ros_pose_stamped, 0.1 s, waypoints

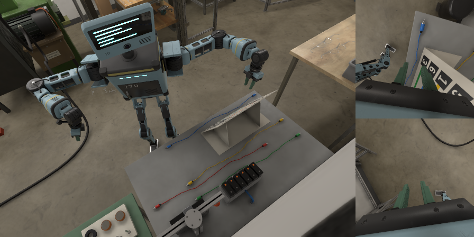R 380 -404 111, 7 -34 -94, -98 -18 0, 30. L 174 707 156, 8 -15 -99, 88 47 0, 34. Base. Camera 1060 271 1119, -58 -4 -81, 8 99 -10
right_pose: {position: {x: 0.3799, y: -0.4041, z: 0.1112}, orientation: {x: 0.758, y: -0.629, z: 0.135, w: 0.110}}
right_gripper: {position: 0.0300}
left_pose: {position: {x: 0.1736, y: 0.7065, z: 0.1559}, orientation: {x: 0.514, y: 0.854, z: -0.042, w: 0.075}}
left_gripper: {position: 0.0339}
base: {forward: 0.0000, left: 0.0000, turn_left: 0.000}

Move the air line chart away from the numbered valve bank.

right_pose: {position: {x: 0.3807, y: -0.4031, z: 0.1116}, orientation: {x: 0.759, y: -0.628, z: 0.132, w: 0.108}}
left_pose: {position: {x: 0.1738, y: 0.7071, z: 0.1553}, orientation: {x: 0.516, y: 0.852, z: -0.043, w: 0.076}}
base: {forward: -0.0050, left: 0.0453, turn_left: -0.025}
